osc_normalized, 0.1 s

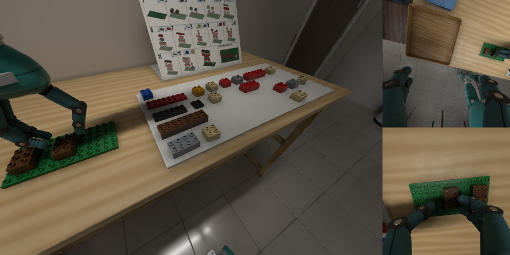R 460 44 813, 1 2 -100, 24 97 2, 43, tips 0 -30 145, 12 30 147, -12 30 147. L 441 401 1125, 1 0 -100, 0 -100 0, 126, tips 0 75 145, 12 -74 147, -12 -74 147. Base. Head -39 46. Camera 169 -50 999, 54 -44 -72, -63 -78 0

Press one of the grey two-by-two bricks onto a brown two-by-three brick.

[-0.004, -0.136, 0.009, -0.001, -0.003, -0.103, 0.19, 0.000, 0.000, 0.000, 0.000, 0.000, 0.000, 0.000, 0.000, 0.000, 0.000, 0.000, 0.000, 0.000, 0.000, 0.000, -1.00, 0.000, 0.000, 0.000, 0.000, 0.000, 0.000, 0.000, 0.000, 0.000, 0.000, 0.000, 0.000, 0.000, 0.000]
